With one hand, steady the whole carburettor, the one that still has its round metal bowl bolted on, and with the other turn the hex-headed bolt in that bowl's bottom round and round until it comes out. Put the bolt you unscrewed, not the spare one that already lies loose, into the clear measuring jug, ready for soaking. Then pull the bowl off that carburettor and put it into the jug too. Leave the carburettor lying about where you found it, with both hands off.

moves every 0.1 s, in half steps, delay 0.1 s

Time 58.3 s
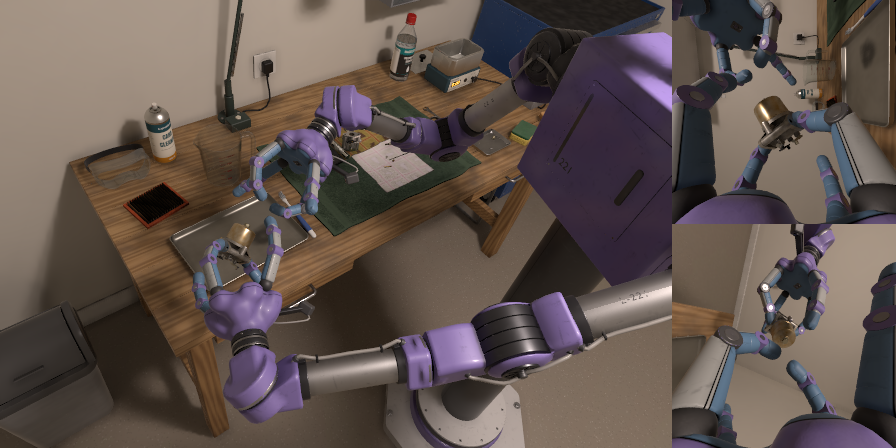C548 R481671411447534422434426512018t500481663i644500660m500519662r354500658 L468683390474500597568571518038t500526676i596500680m501469678r404500680

R481482498448518471500 L506504501514500452500
R481482498448516471500 L504502501511502459500
R481482496446512471500 L502500502509502469500
R481482496446510469500 L502500500507500478500
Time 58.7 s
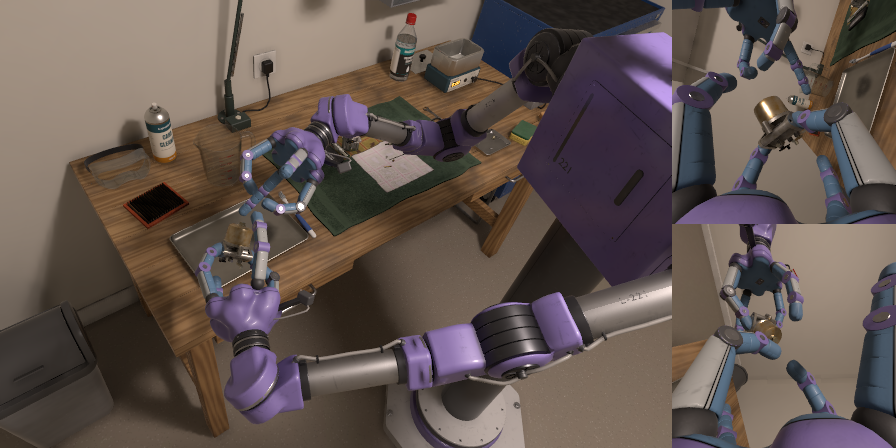C548 R477667411443517420424453544018t500481663i644500660m500519662r354500658 L469684391475500597588542523038t500526676i596500680m500469678r404500680

R481480498446508469500 L502502502505500485500
R481482496446506471500 L500500500504500491500
R483494489446506471500
R486506483448506469500
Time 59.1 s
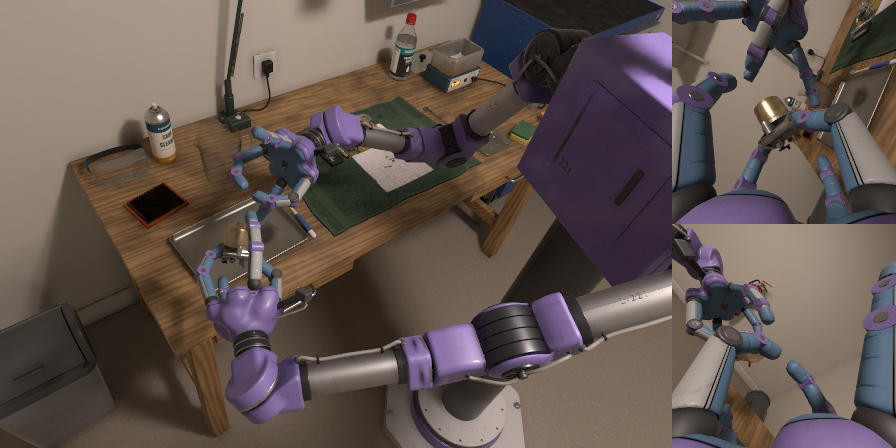C548 R473663410440497420420493560018t500481663i644500660m500519662r354500658 L469684391475499597592532524038t500526676i596500680m500469678r404500680

R491518479453508472500 L500500500500500500500
R495524477462508478500
R497524478472506484500
R498518484478504486500
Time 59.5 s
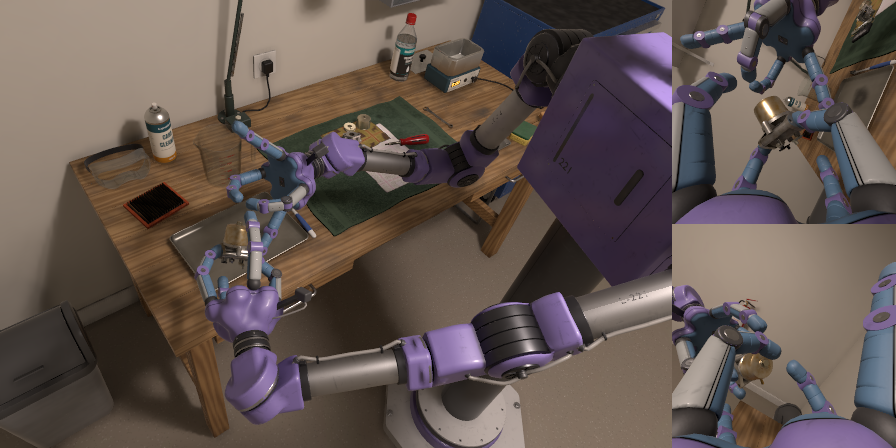C548 R471666406435484426425528560018t500481663i644500660m500519662r354500658 L469684391475499597592532524038t500526676i596500680m500469678r404500680

R500512490484504491500
R501508494490502494500
hold
hold
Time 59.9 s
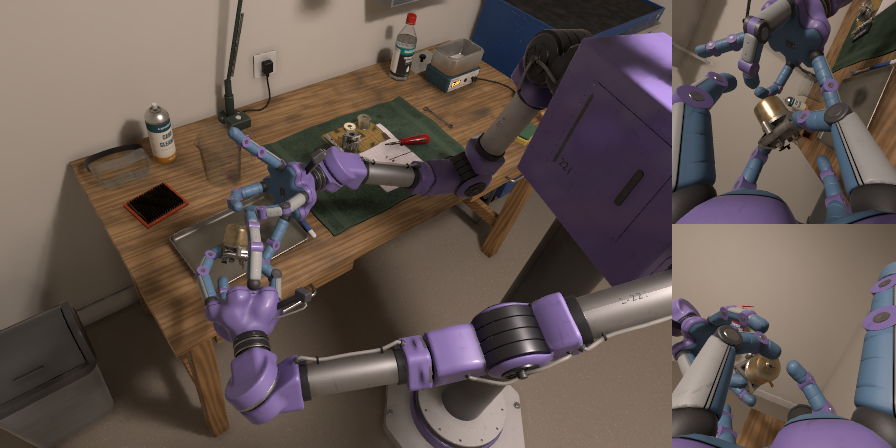C548 R470668404432481429428538558018t500481663i644500660m500519662r354500658 L469684391475499597592532524038t500526676i596500680m500469678r404500680

hold
R497504495
R495510489
R497514486
R497514488
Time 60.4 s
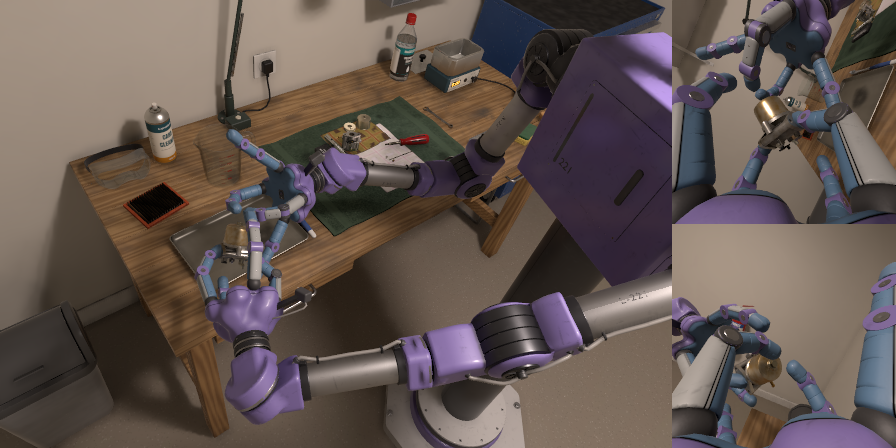C548 R470669403432481429428538558018t500481663i644500660m500519662r354500658 L469684391475499597592532524038t500526676i596500680m500469678r404500680

R498512490
R498508492
R499506494
R499506496
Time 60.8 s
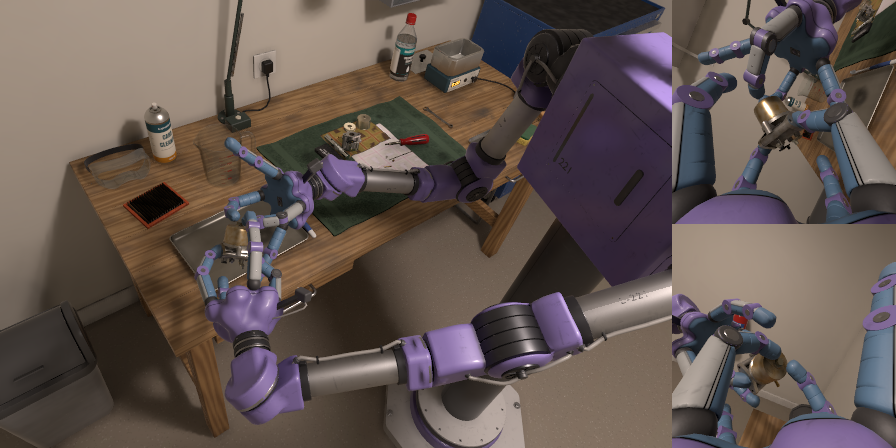C548 R469672400432481429428538558018t500481663i644500660m500519662r354500658 L469684391475499597592532524038t500526676i596500680m500469678r404500680

hold
R502502498
hold
hold
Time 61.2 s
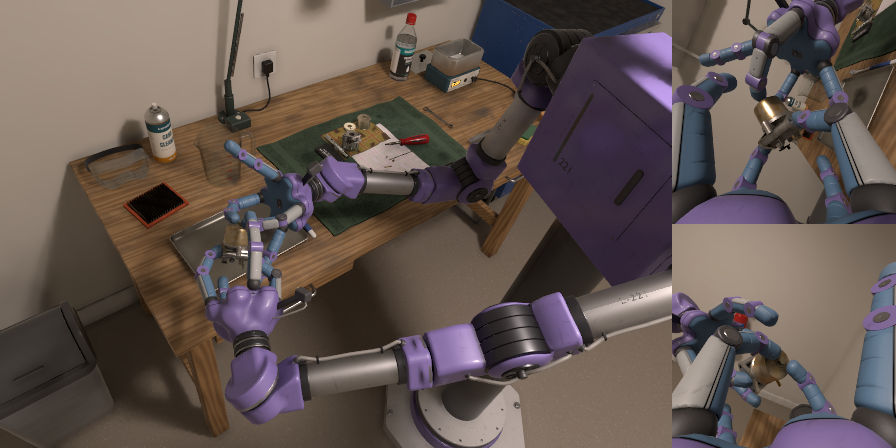C548 R469672400432481429428538558018t500481663i644500660m500519662r354500658 L469684391475499597592532524038t500526676i596500680m500469678r404500680

hold
Rt500505500i502500498m500496500
hold
Rt500505500m500495500
Rt500505500m500495500
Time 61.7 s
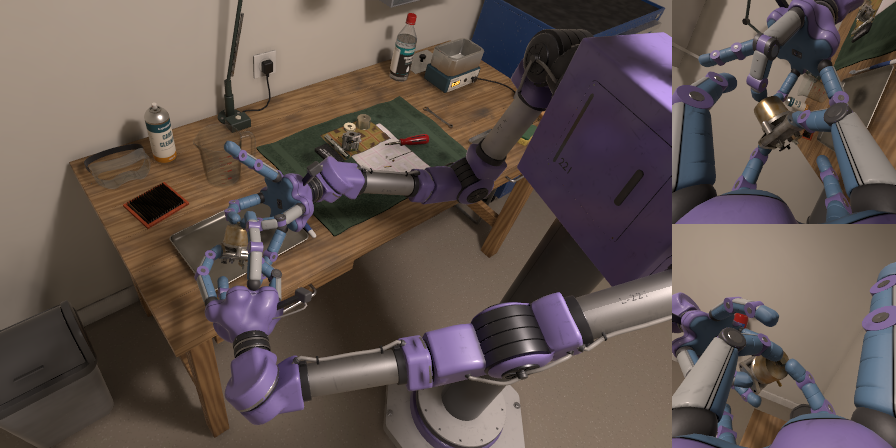C548 R469672400432481429428538558011t500485663i643500660m500516663r354500658 L469684391475499597592532524038t500526676i596500680m500469678r404500680

Rt500505500m500495500
Rt500500499m500499500
Rt500508493i501500499m500487489r503500503
Rt500516485i498500502m500475476r507500506
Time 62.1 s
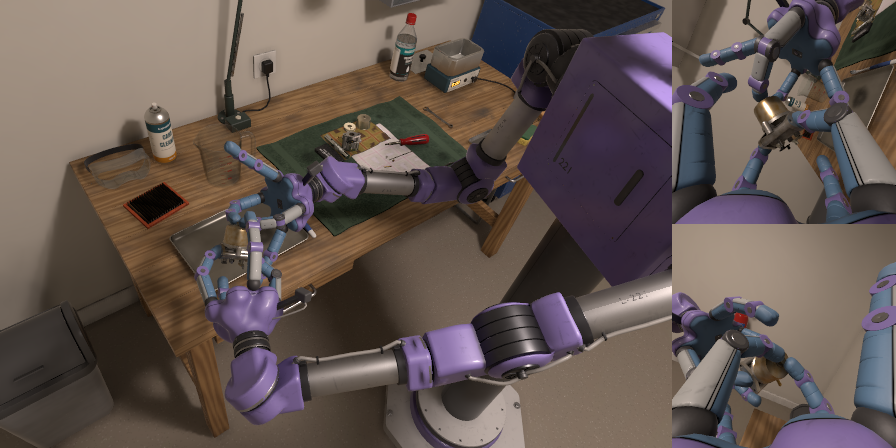C548 R469673400432481429428538558007t500488663i643500661m500514664r354500658 L469684391475499597592532524038t500526676i596500680m501469678r404500680

Rt500519482i494500505m500471472r508500506
R500504500500500500500t500517484i492500506m498474474r508500506
Ri492500506r508500506
Rt500494505i509500492m498501506r491500493
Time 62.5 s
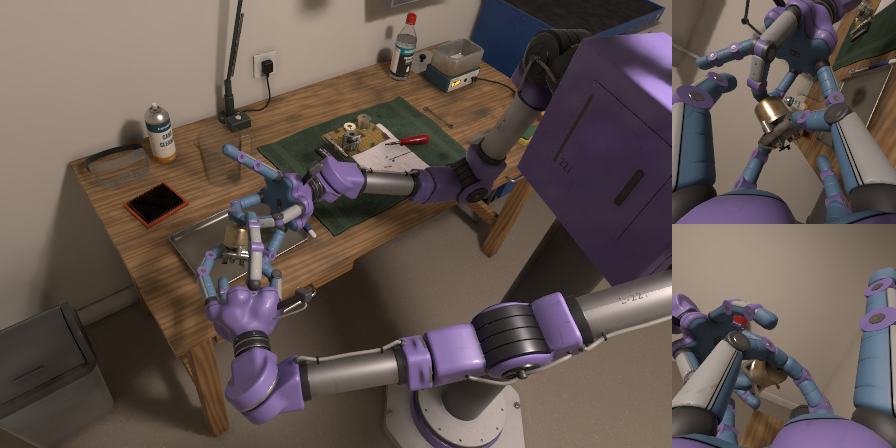C548 R469672400432480429428538558000t500493658i635500667m502506657r364500665 L469685391475500597592532524038t500526676i596500680m500469678r404500680

hold
Rm497500505
Rt500509495i501500499m497492493r499500499
Rt500518486i492500506m497480480r504500504
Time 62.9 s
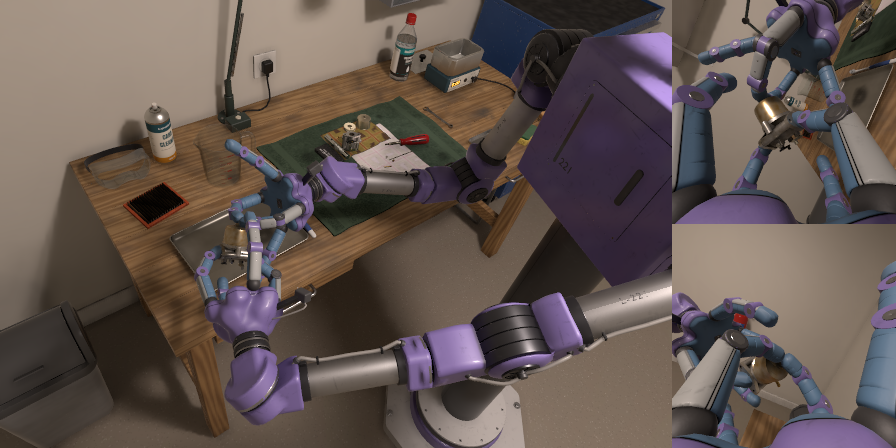C548 R469672400432480429428538558000t500488663i645500658m503505661r355500658 L469684390474500597592532524038t500526676i596500680m500469678r404500680

Rt500524479i492500506m497472468r508500507
R500502500i492500506r508500507
Rt500521481i492500506r509500507
R500500500i492500505r508500506 L500500500500500500500
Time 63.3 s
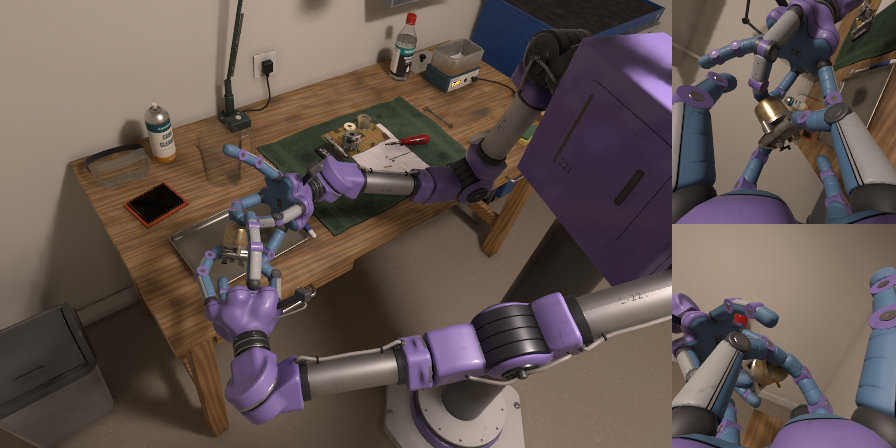C548 R469672400432481429428538558000t500493660i636500665m504505660r363500665 L469684391474500597592532524038t500526676i596500680m500469678r404500680

Ri492500505
Ri492500505r504500502
Ri492500505r502500501
Ri491500505r502500501
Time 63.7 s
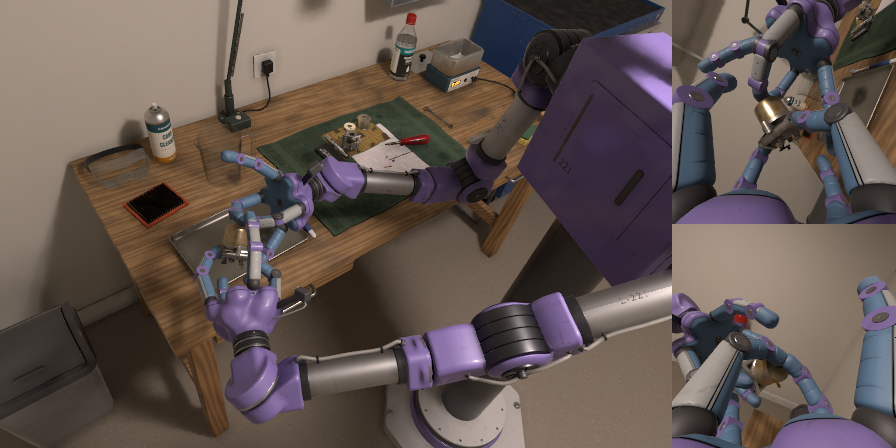C548 R469672400432481429428538558000t500493661i626500672m504505660r371500671 L469684391474500597592532524038t500526676i596500680m500469678r404500680

R501496504t500519482i494500503m496472471r502500501
R502482518505498495500t500511489i506500497m497483482r496500497
R504470528509494488500t500497498i519500489m497502497r487500491
R506472525514490482500t500489502i523500484m497513503r483500487
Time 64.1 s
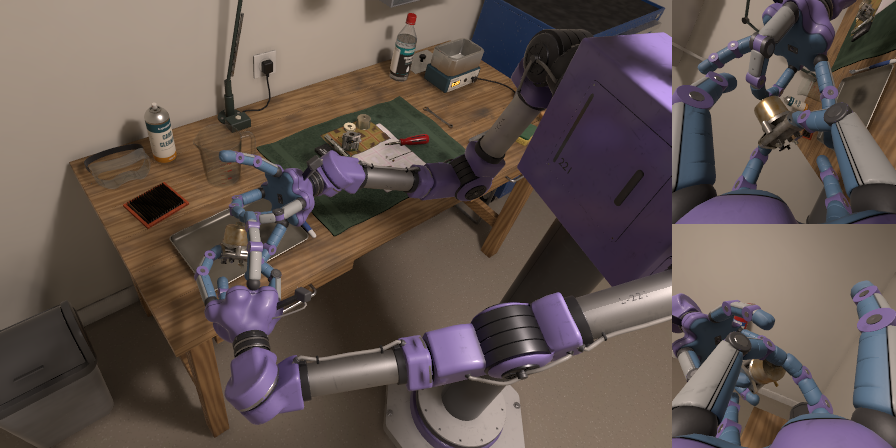C548 R470670402432484428429539558000t500492660i624500673m504505659r370500670 L469684391474500597592532524038t500526676i596500680m500469678r404500680

R504482518519488477500i517500487m497514504r489500491
R501486514524488470500
R499484513527488465500i508500493r495500496
R499484513528488463500i505500496
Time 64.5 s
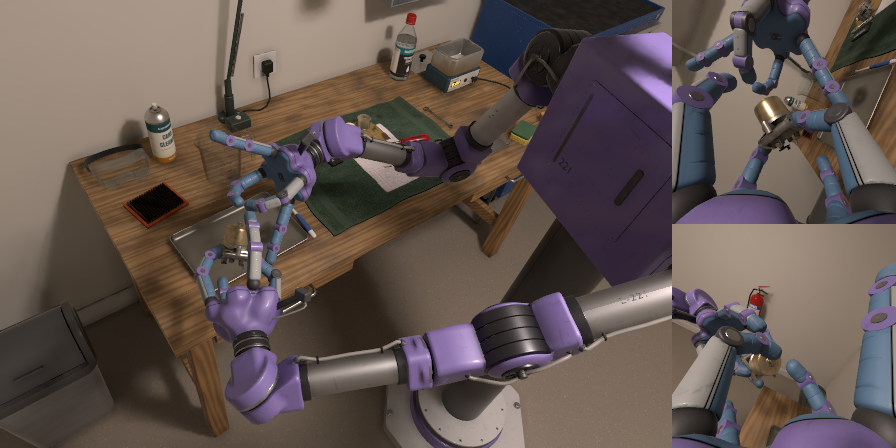C548 R471667406438508422431543558017t500482662i642500661m501518662r359500662 L469684391474500597592532524038t500526676i596500680m500469678r404500680

R499486513528488463500
R500490510526486461500
R499496504525486457500
R498502498522488454500
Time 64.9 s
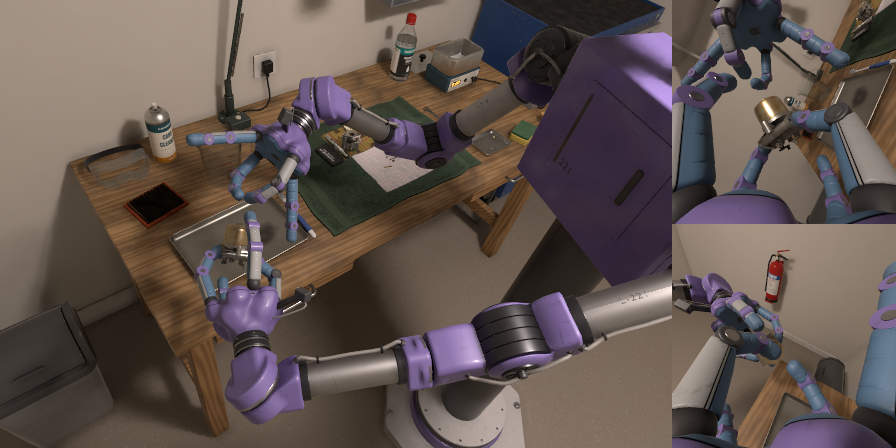C548 R471666408452538421439550561018t500482663i646500657m501519663r354500658 L469684391474500597592532524038t500526676i596500680m500469678r404500680

R497504495522490452500
R498504492521492456500
R498504492520494463500
R499504494518496469500
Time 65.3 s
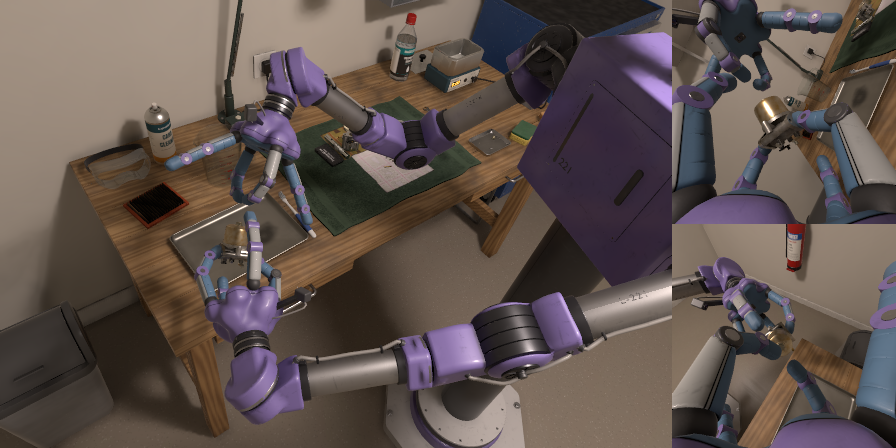C548 R471667407474562426453559566018t500482663i646500657m501519663r354500657 L469684391474500597592532524038t500526676i596500680m500469678r404500680

R499504496513496477500
R500502498511498483500
R500502498508498488500
hold
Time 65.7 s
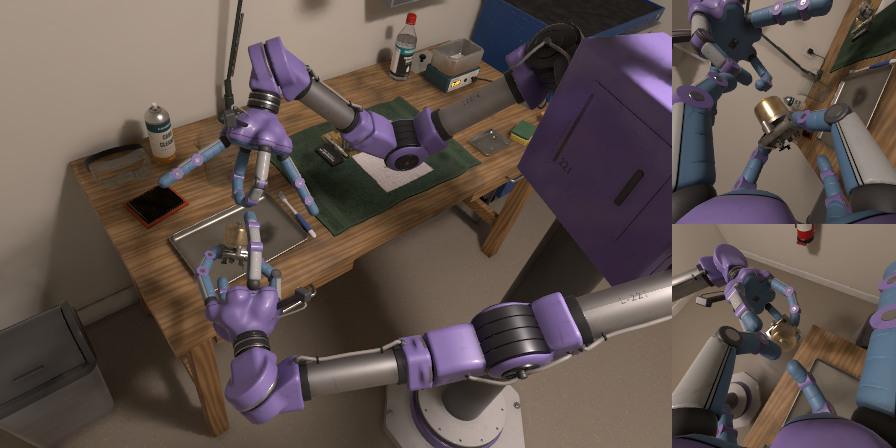C548 R471668407486571431461560570018t500482663i646500657m501519663r354500657 L469684391474500597592532524038t500526676i596500680m500469678r404500680

R500502500502500498500
hold
hold
Li492500500r508500500
Li477500503r523500503
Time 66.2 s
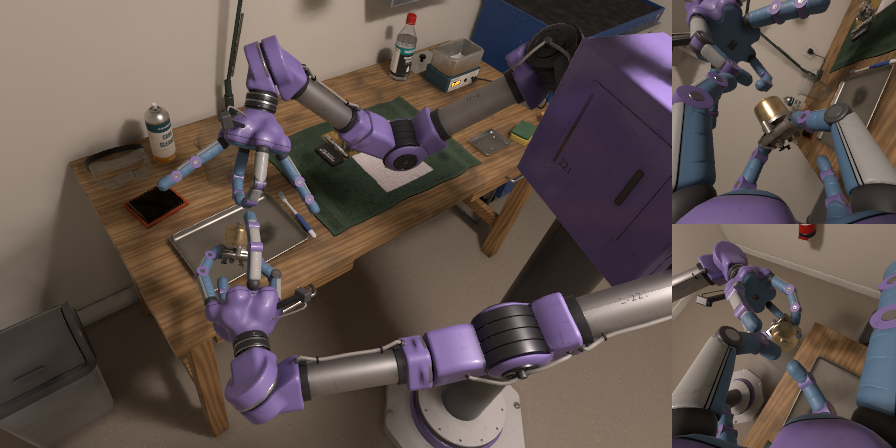C548 R471668406488572432462560571018t500482663i646500657m501519663r354500657 L469684391474500597592532524038t500526676i596500680m500469678r404500680

Li477500502r523500502
Li480500501r521500500
Li487500499r513500499
Li490500498r510500498
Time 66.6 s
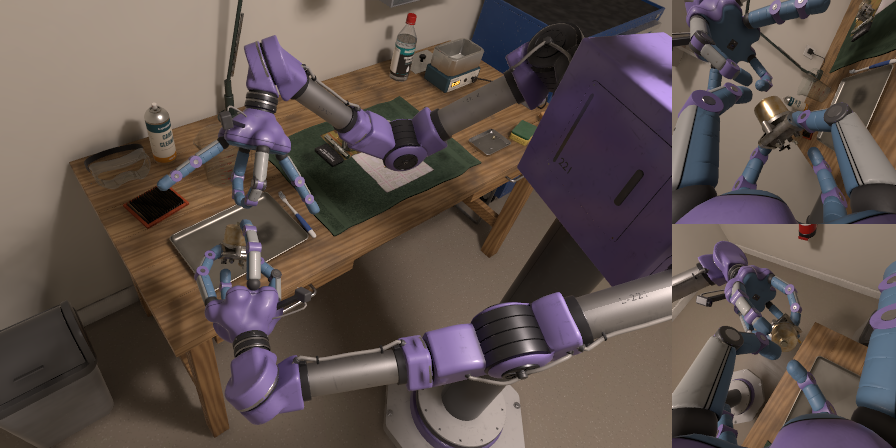C548 R471668406488572432462560571018t500482663i646500657m501519663r354500657 L469684391474500597592532524038t500526676i570500682m500469678r431500682

Li492500497r508500497
hold
hold
R498508490t500502499i499500501m499497498r501500501
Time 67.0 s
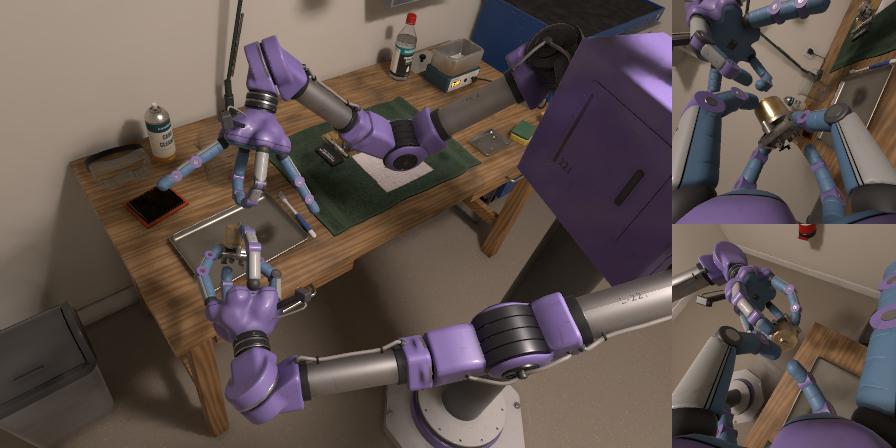C548 R471668406488572432462560571018t500482663i646500657m501519663r354500657 L469684391474500597592532524038t500526676i561500679m500469678r440500679

R496518482t500506496i496500504m499490493r504500503
R497524478502500500500t500503498i499500501m500495497r501500501
R498522480t500506496i497500503m500490494r504500503
R496518484t500497503i502500498m500505505r498500498
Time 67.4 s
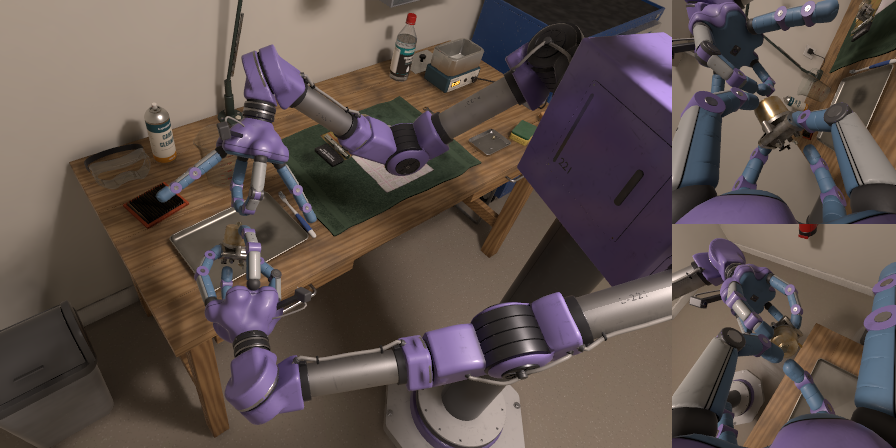C548 R471672403488573433462559571007t500486660i644500660m500512658r356500659 L469684391474500597592532524038t500526676i560500679m500469678r441500678

R497512488m500506505
hold
R500502498
hold
